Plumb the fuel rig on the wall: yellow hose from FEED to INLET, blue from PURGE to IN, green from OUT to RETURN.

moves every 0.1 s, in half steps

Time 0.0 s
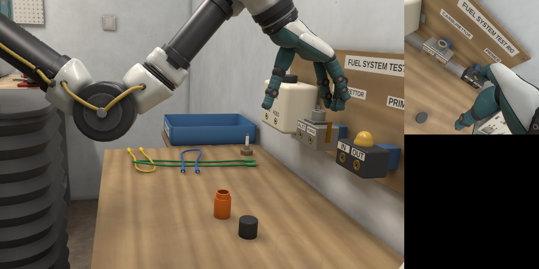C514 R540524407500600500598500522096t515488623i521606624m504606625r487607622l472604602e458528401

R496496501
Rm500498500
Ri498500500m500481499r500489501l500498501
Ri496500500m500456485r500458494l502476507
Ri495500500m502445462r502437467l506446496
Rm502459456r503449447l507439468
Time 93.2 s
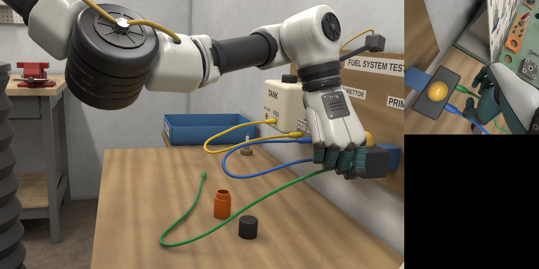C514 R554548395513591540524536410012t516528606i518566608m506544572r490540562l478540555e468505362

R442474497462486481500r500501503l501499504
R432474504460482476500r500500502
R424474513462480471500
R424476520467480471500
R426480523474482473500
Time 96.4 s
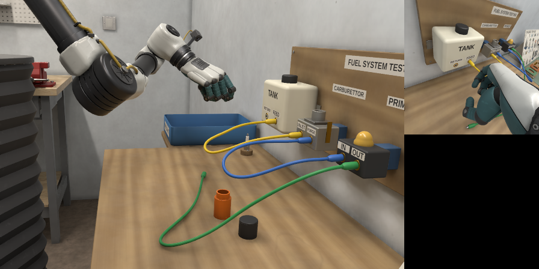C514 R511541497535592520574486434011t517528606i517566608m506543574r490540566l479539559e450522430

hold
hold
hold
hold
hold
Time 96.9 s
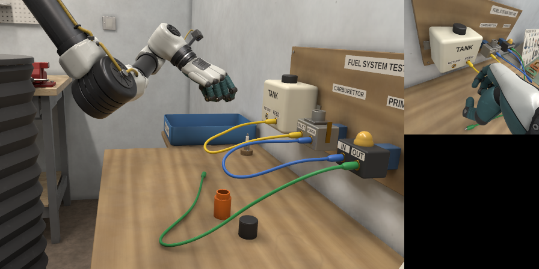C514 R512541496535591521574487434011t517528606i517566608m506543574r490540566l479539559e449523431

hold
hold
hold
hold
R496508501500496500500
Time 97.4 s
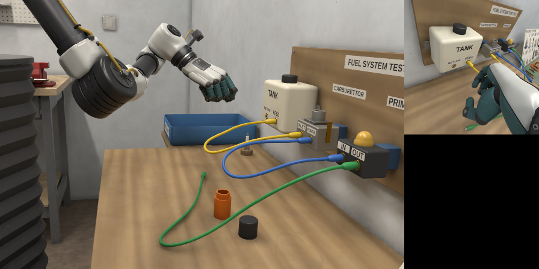C514 R512541496535591521574487434011t517528606i517566608m506543574r490540566l479539559e449523431

R494524502501492502500
R494550500501484504500
R492572496500474506500
R488590489499464509500
R481594481499456511500
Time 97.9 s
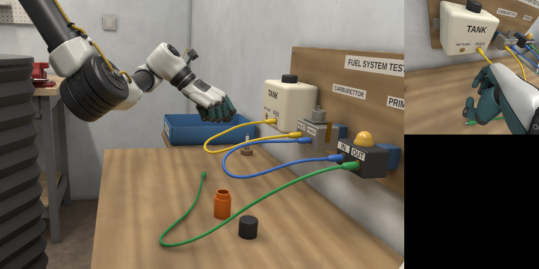C514 R510557495525593527586491450011t517528606i517566608m506543574r490540566l479539559e447523422

R474594473499452511500
R469588464498452511500
R468578456498458511500
R470564455497466510500
R476544462498476507500
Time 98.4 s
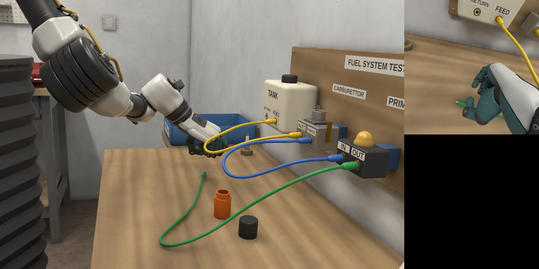C514 R502577486507595530599498483011t517528606i517566608m506543574r490540566l479539559e447514402

R483526476499484504500
R492512488
hold
hold
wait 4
R501496502
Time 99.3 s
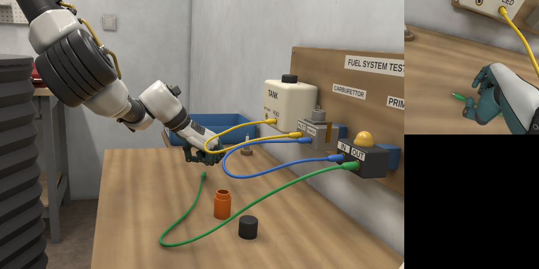C514 R501580483504595531599500488011t517528606i517566608m506543574r490540566l479539559e447511398

hold
hold
R499498503
hold
R499508509496502501500
R498528520488504502500
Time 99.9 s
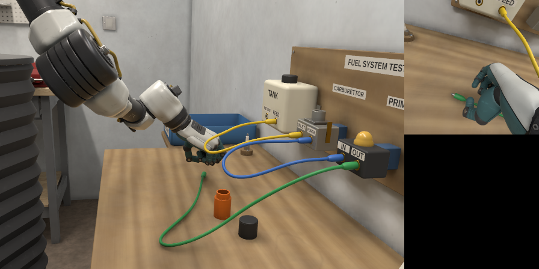C514 R501580483504595530599500487011t517528606i517566608m506543574r490540566l479539559e447512399

R498544524484506501500
R496550518482506502500
R497542510484506503500
R497530503
R498516501
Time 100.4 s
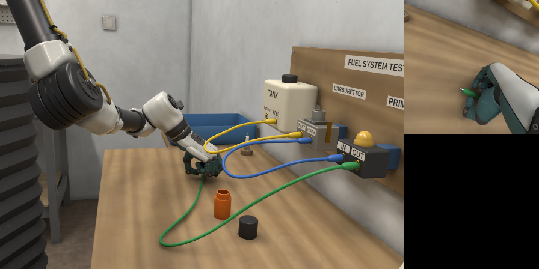C514 R501590486503598518599501483011t517528606i517566608m506543574r490540566l479539559e437525412

hold
hold
R499498503
hold
Rt501505500i501495500
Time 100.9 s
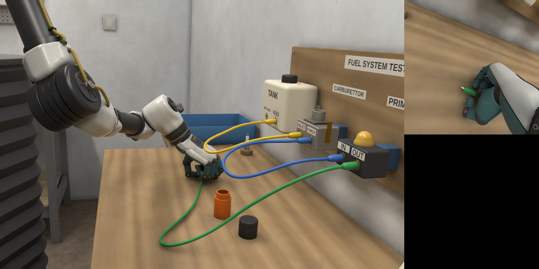C514 R501592486503598518599500483011t517528606i517566608m506543574r490540566l479539559e437526412

hold
Ri500495500
Ri500495500
Rt500501500i500495500
Rt500502500i501495500
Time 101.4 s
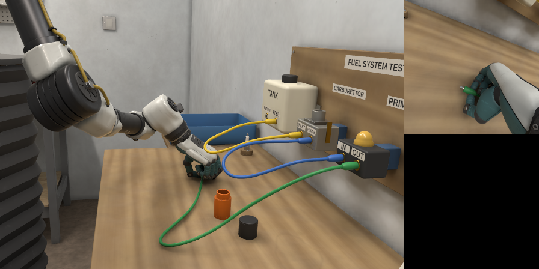C514 R501592486503598518599500483003t518533606i518559608m506543574r490540566l479539559e437526412

Rt500501499i500498499
Rt501508496i502493495m500501498r500500498l500501498
Rt502514492i503487491m500500497r500500497l501500497
Rt502515492i503486491m500500497l501500497
Rt502515492i503485492m500500497r500500497l501500497
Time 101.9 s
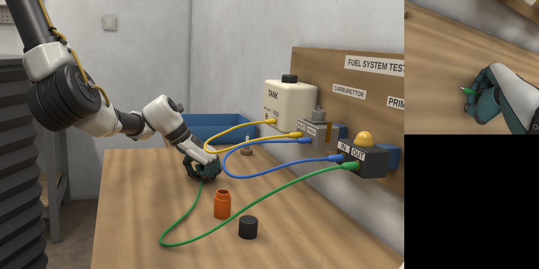C514 R501592486503598518599501483000t518535605i519557607m506543571r490540563l479539557e437526412

R499492503m500500497r500500497
R499482503500502500500t502515492m500500497r500500497l500500498
R499462503501508502500m500500497r500500497l500500498
R499442503501514504500
R501422504503528508500m500500497r500501497l500501498
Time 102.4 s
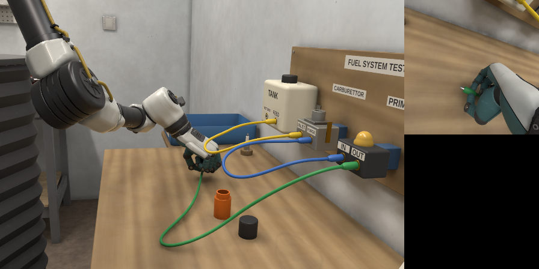C514 R501586486502598519598502478000t518535605i519556607m506544566r491540559l479539553e440524411

R503410503506542513500
R506410504507552514500
R510418505507554514500i503485491m500501498r499501499l500501499
R515426506508558512500
R517432507508558512500
